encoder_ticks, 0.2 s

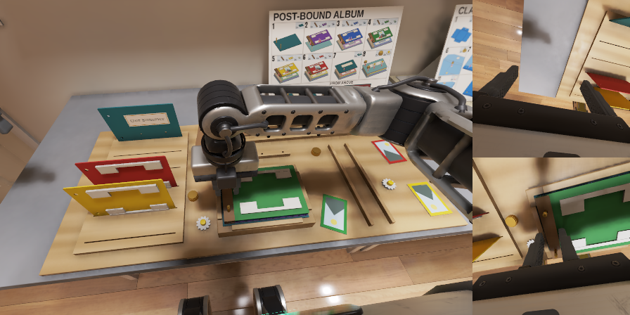R joints 71 20 -84 114 -106 97 93, 330 -16 84, 0 0 -100, -1 -100 0, 27. L joints 106 72 -97 89 -85 99 16, 434 435 215, 0 0 -100, -1 -100 0, 110. Torso joints 398. Base. Head -7 52. Camera 115 -9 465, 61 -8 -79, -12 -99 0
2860,2270,1097,3343,842,3151,3107,27,3251,2869,948,3062,1080,3170,2233,110,398,0,0,2048,1968,2638

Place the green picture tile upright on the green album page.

2882,2267,1120,3351,874,3173,3115,27,3251,2869,948,3062,1080,3170,2233,110,398,0,0,2048,1968,2638
